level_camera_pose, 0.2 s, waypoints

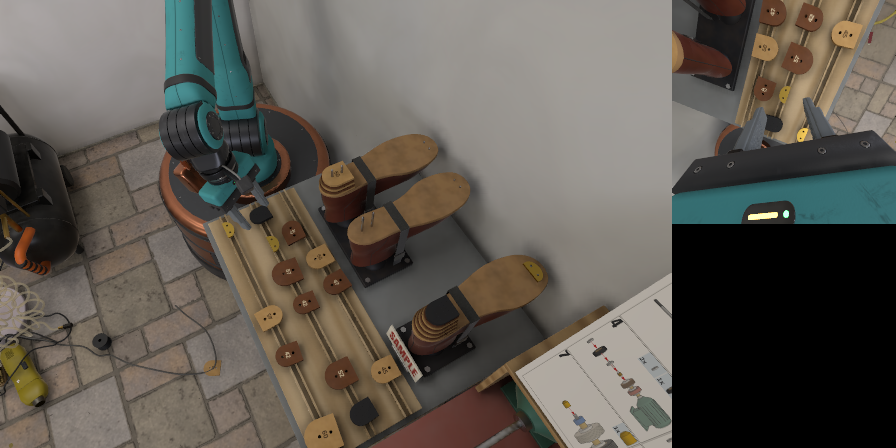R -171 795 493, 32 94 -12, -50 6 -86, 52. Camera 1707, 0 86 50, 100 0 0
R457699373532594488450506414052

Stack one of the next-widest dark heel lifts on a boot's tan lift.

R460710375533592478424512436052
